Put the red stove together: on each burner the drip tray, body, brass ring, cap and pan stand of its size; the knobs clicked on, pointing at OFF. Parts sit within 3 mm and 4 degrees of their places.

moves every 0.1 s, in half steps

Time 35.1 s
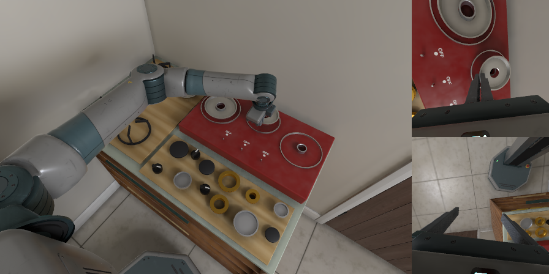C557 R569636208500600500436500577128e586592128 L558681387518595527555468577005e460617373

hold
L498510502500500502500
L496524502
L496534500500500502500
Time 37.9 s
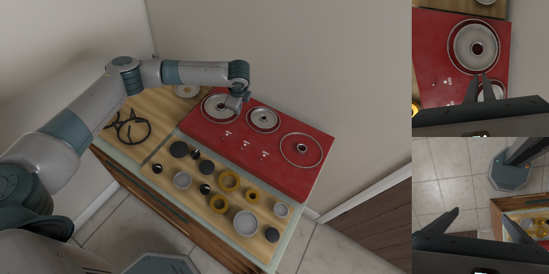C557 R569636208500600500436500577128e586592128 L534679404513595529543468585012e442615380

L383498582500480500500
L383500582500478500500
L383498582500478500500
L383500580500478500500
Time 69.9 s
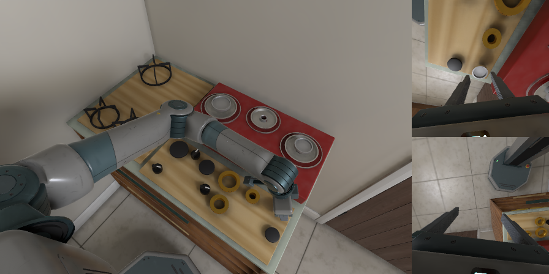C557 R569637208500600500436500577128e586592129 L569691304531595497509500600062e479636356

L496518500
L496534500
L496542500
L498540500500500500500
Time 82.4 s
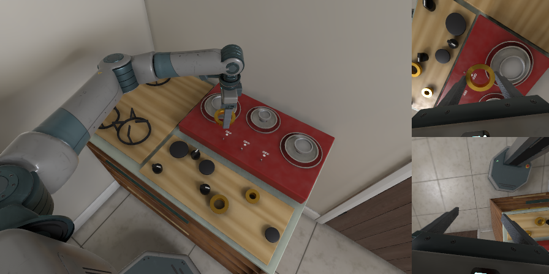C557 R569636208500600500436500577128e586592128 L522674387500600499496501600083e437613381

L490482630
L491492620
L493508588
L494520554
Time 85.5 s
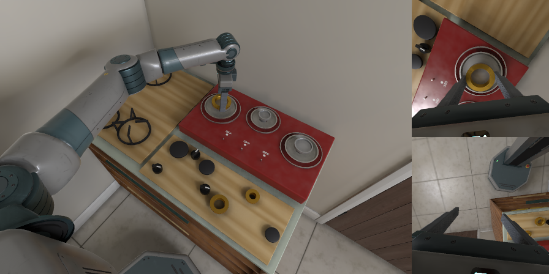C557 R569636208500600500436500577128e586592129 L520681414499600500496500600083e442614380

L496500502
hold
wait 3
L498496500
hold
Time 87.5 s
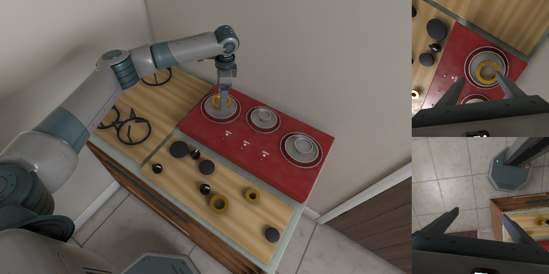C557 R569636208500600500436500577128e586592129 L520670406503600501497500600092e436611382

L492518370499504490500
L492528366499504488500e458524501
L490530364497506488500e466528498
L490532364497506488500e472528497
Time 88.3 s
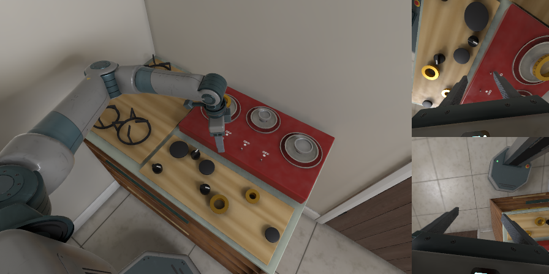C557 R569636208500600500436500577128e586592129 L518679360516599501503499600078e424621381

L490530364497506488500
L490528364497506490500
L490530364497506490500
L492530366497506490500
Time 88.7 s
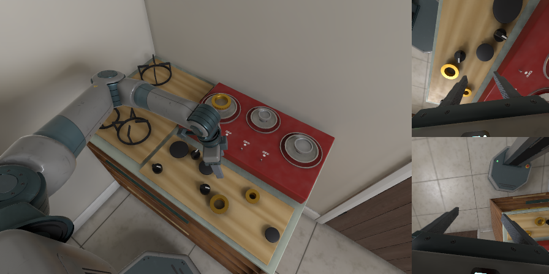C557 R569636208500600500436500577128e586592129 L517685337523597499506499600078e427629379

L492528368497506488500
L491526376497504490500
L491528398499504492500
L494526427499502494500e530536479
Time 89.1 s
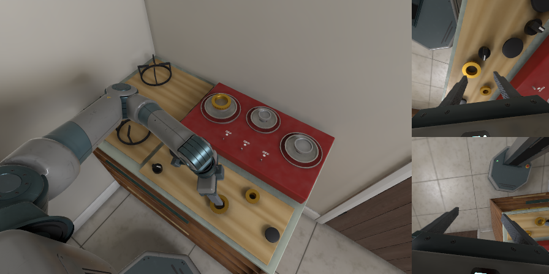C557 R569636208500600500436500577128e586592129 L516690316529596498508500600078e434638374

L497522457
L496514481
L497508494
hold
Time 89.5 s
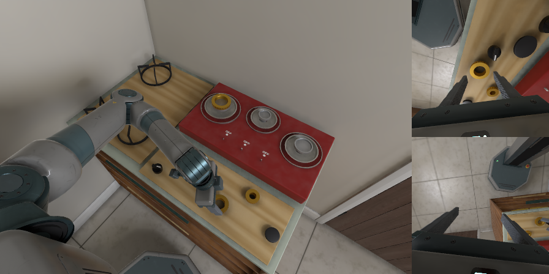C557 R569637208500600500436500577128e586592129 L515693310530595497509500600078e437641372

L498500500
hold
hold
L498508500
L498520498
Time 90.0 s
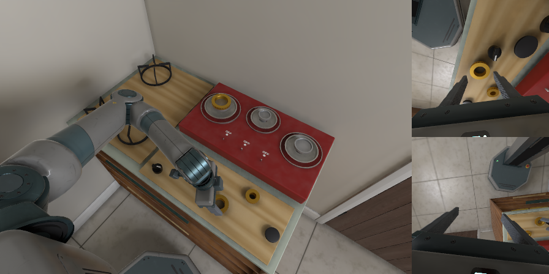C557 R569636208500600500436500577128e586592129 L515694310530595497509500600078e436641372

L498536498
L498546498
L498544500
L498534500
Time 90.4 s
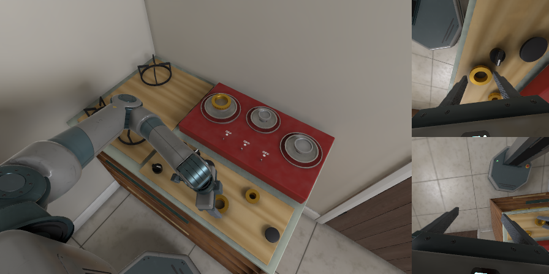C557 R569636208500600500436500577128e586592129 L516701310530595497509500600078e435645371

L498518502
hold
hold
hold
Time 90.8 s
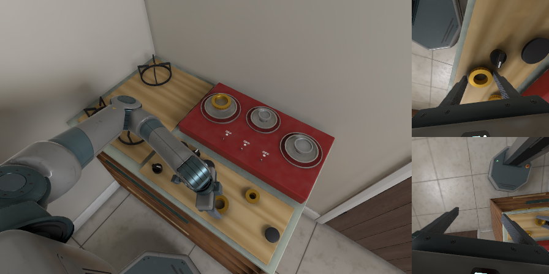C557 R569636208500600500436500577128e586592129 L515703310530595497509500600078e434646370

L498498500500502498476
hold
hold
L498500500500500500500
hold
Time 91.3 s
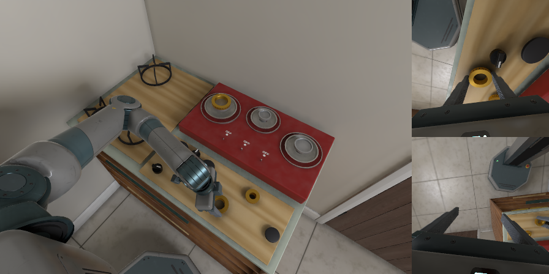C557 R569636208500600500436500577128e586592129 L515703310531595497510500600066e433646370

hold
L500484500
L506468505
L525440515
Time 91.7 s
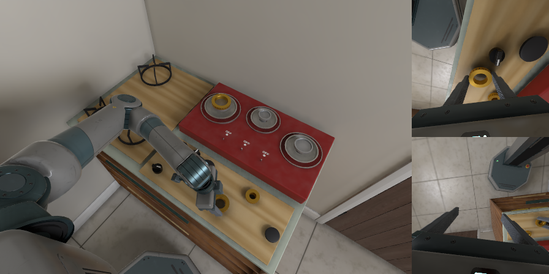C557 R569637208500600500436500577128e586592129 L516700311531595497509500600066e434646371

L545422527
L570420542
L585428553
L596442561
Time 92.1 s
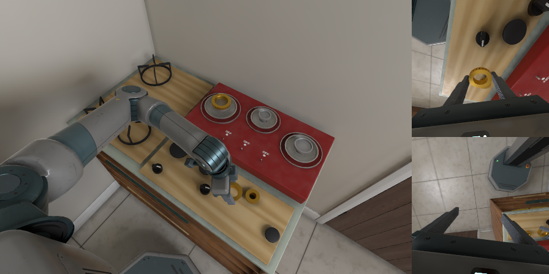C557 R569637208500600500436500577128e586592129 L528688318530595497510500600066e442638373

L600450563e556458500
L604460565e559460496
L606466566
L607470568
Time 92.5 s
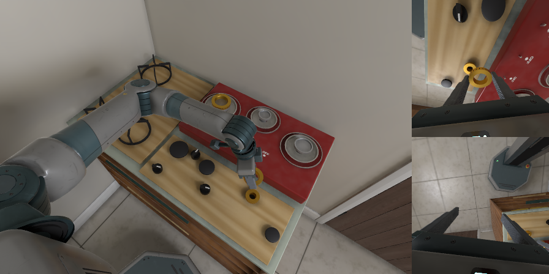C557 R569636208500600500436500577128e586592129 L547681329530595497510501600066e452631373

L607470568
L607470568
L606472566
L605472568
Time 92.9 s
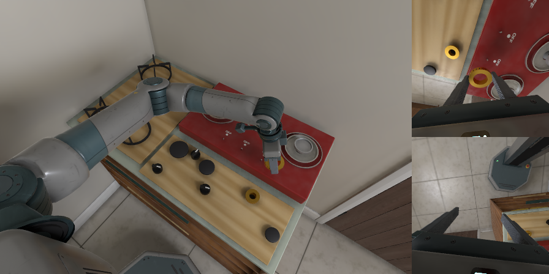C557 R569637208500600500436500577128e586592129 L566677341530595496510501600066e463626370

L605472568
L607472568
L606474566e590460451
L602484563e590460445
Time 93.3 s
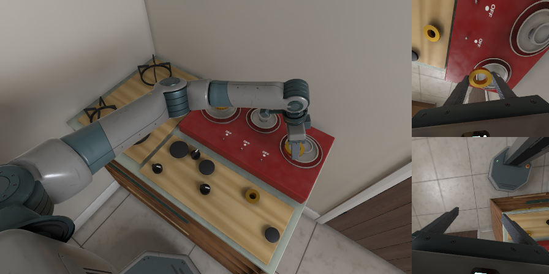C557 R569636208500600500436500577128e586592129 L585673353530595496510501599066e478620363

L592494558
L568508545
L539516528
L515518514
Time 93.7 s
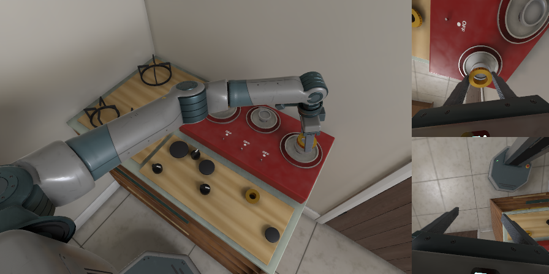C557 R569637208500600500436500577128e586592129 L596675360530595497510500600066e490616354

L503514506
hold
L498502500
hold
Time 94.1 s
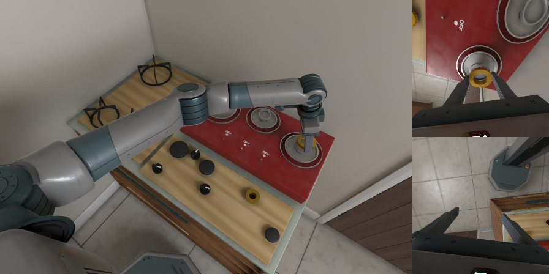C557 R569636208500600500436500577128e586592129 L597676360531595497510500600066e491617353

hold
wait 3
L496496500
L494494501
hold
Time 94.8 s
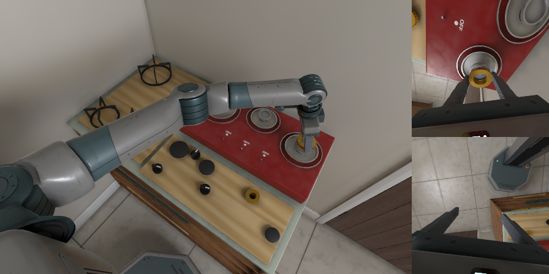C557 R569637208500600500436500577128e586592129 L596676360531595497510500600066e491617353

hold
L496496500
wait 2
L496506498
L496514498500500502500
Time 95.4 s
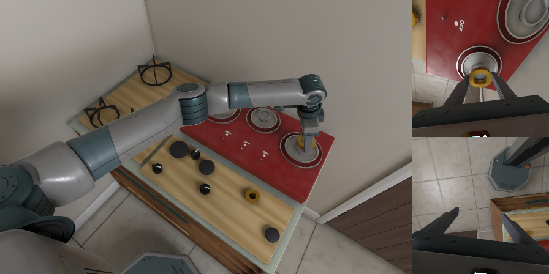C557 R569637208500600500436500577128e586592129 L596677360531595497510500600066e490617354

L496520498
L498518500
L498514500
L496508502
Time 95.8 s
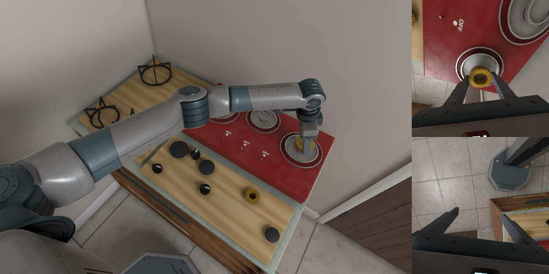C557 R569637208500600500436500577128e586592129 L596680360530595497510500600066e491618352

hold
hold
hold
hold
L498500500500500500510
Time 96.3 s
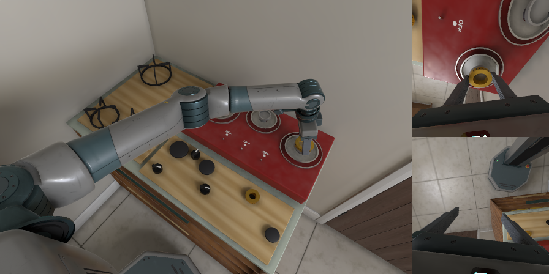C557 R569637208500600500436500577128e586592129 L596681360530595497510500600066e491619352

hold
hold
L496498500
L496488500
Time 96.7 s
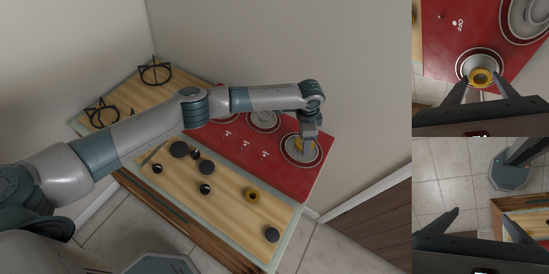C557 R569637208500600500436500577128e586592129 L596681360530595497510500600076e491619352

L496472500
L487450493
L472428479
L446436458
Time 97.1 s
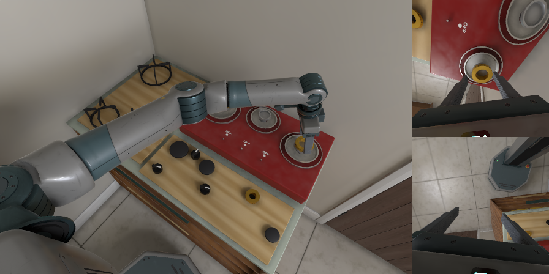C557 R569637208500600500436500577128e586592129 L594672358530595497509500600076e489616355

L422472437e436512549
L404512423498500500486e424534550
L396534416498500500500e423542544
L395540414
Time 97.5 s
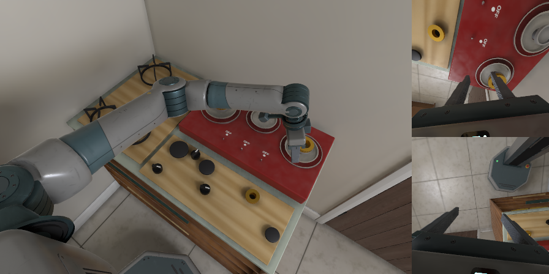C557 R569636208500600500436500577128e586592129 L579673346531595498509499600062e477620363

L395540412
L393542412
L393540412
L395542412
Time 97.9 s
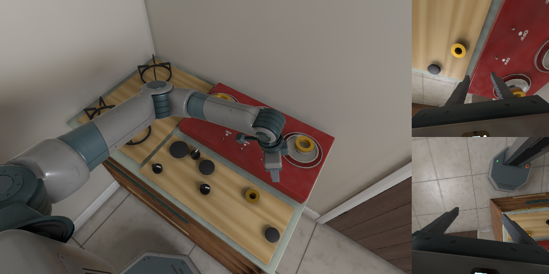C557 R569637208499600500436500577128e586592128 L561680331531595498509499600062e465628368

L397544414
L409550426498500500500e459540504
L432554444
L457548467
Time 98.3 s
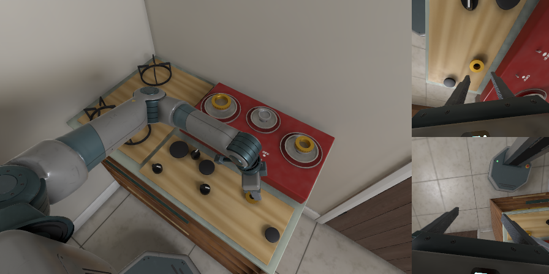C557 R569637208500600500436500577128e586592129 L547689319531595498509500600062e458635369

L480536484
L490520495
L496510498
hold
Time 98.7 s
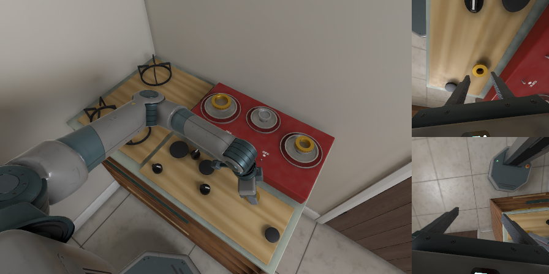C557 R569637208500600500436500577128e586592129 L546693317531595497509500600062e456638368

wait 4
L498498502
hold
hold
L500508500
L500520500
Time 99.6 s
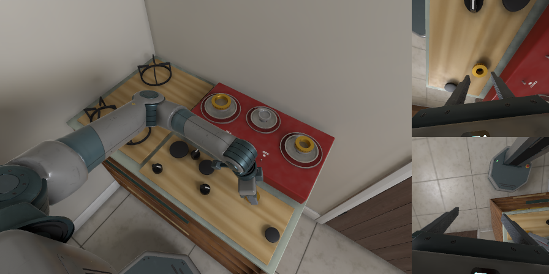C557 R569636208500600500436500577128e586592129 L546694318531595497509500600062e456638368

L500536500
L500546500
L498544500
L496536500
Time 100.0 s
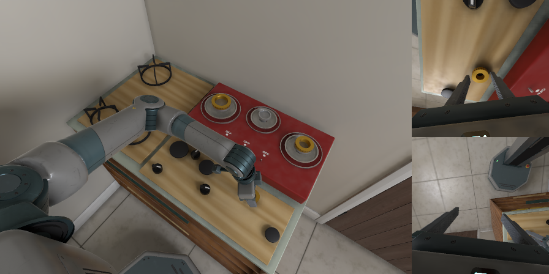C557 R569637208500600500436500577128e586592129 L546701317531595497509500600062e455642367

hold
L498506500
hold
L498500500500500500476
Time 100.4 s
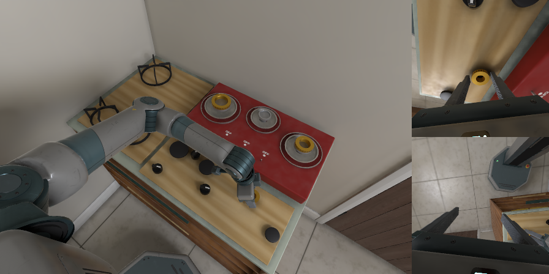C557 R569636208500600500436500577128e586592129 L546703317531595497509500600061e455643366

hold
hold
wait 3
L498482502
L498462504
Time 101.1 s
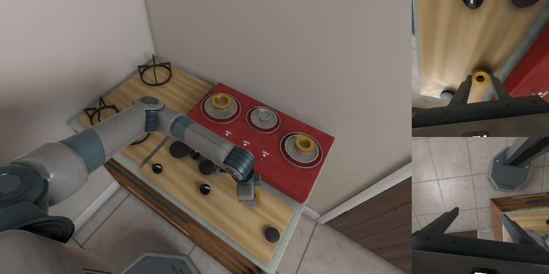C557 R569637208500600500436500577128e586592129 L546702318531595497509500600051e455643366

L501424510
L504398521
L509394547
L516408576
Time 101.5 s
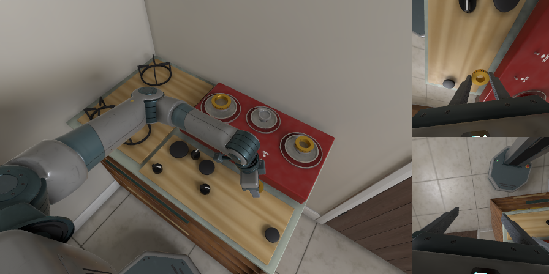C557 R569636208500600500436500577128e586592129 L547688321531595497509500600051e456635369

L521434605
L525456621e481452524
L528470630
L530474632
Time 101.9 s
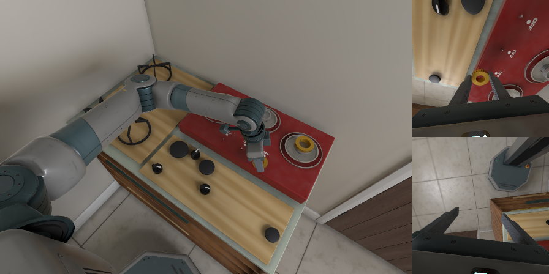C557 R569636208500600500436500577128e586592129 L552679343530595496509501600051e453627374

L528476632
L528476632
L528476632
L528476632
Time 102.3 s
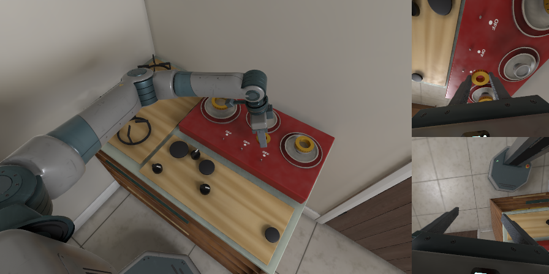C557 R569636208500600500436500577128e586592129 L558675366530595496509501600051e452622375

L528474632
L528476630
L527482626
L526494615
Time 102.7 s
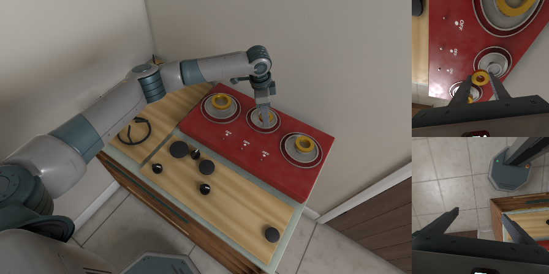C557 R569636208500600500436500577128e586592129 L563672388530595496510501600051e458618374

L519510587
L510520553
L503522525
L499516508
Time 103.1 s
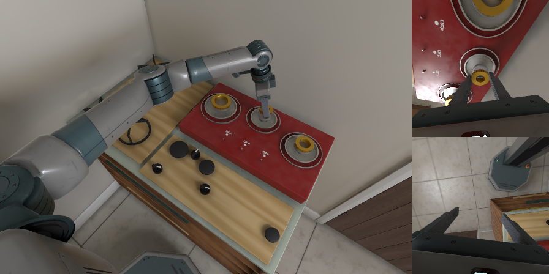C557 R569637208500600500436500577128e586592128 L565675398531595497509500600051e463617372

hold
hold
hold
hold
L498506498
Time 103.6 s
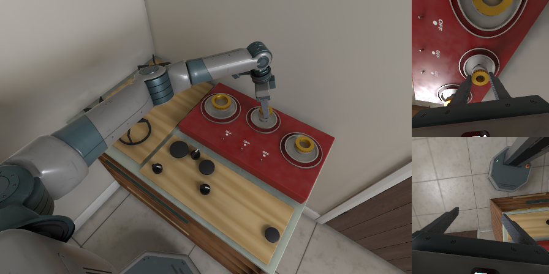C557 R569636208500600500436500577128e586592128 L565676398531595497509500600051e463617372

L498514498500500502500
L498520498
L498520500e513502493
L498516500
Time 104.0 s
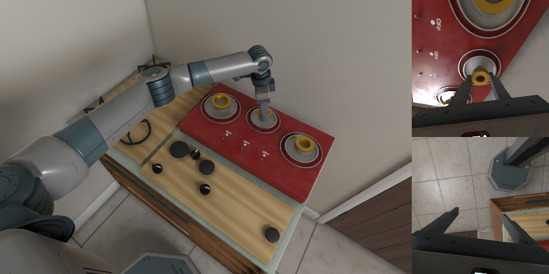C557 R569636208500600500436500577128e586592128 L565680398530595497509500600051e464618371

L498510500
hold
hold
hold
L496502500500500500510
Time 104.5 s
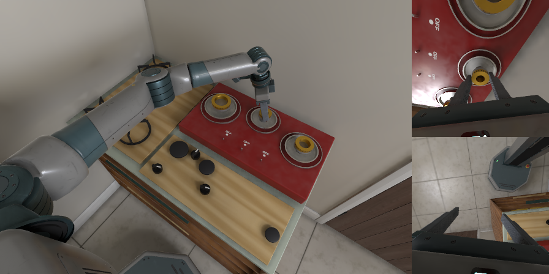C557 R569636208500600500436500577128e586592128 L565681398530595497509500600051e464618371

L496502500500500500509
hold
hold
L498494500
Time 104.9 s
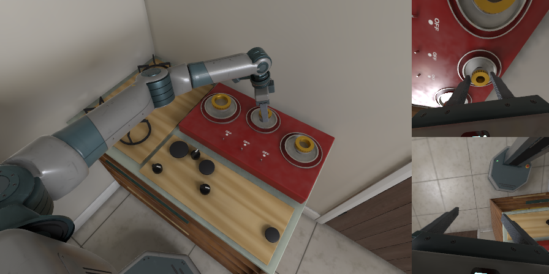C557 R569637208500600500436500577128e586592128 L565681398530595497509500600060e464619371

L498480500
L494460495
L478436484
L457424465
